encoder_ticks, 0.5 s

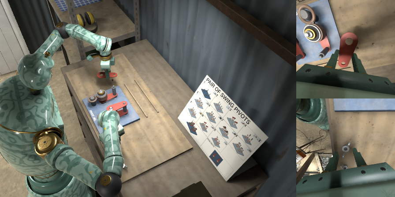R joints 115 65 -93 140 -117 111 -67, 360 -241 70, 0 0 -100, 96 26 0, 44. L joints 123 40 -96 105 144 -114 76, 494 173 135, 0 0 -100, 44 90 0, 41. Torso joints 229. Base. Camera 207 -960 1233, 28 59 -75, 90 -44 -1
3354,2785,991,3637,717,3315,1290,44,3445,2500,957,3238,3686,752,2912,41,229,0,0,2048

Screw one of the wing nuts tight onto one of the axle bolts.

3354,2785,991,3637,717,3315,1291,45,3548,2356,886,3256,3724,880,3288,1,229,0,0,2048
